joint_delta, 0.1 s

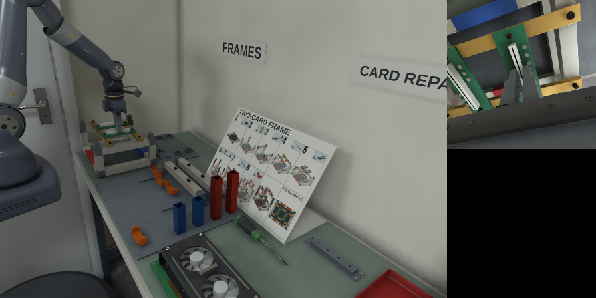R joints -7 26 103 0 50 20, 434 47 145, 1 0 -100, -21 -98 0, 8. Torso joints 516. Base. Camera -63 -953 547, 68 61 -41, 68 -73 5

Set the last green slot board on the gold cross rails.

R500501501500498501512
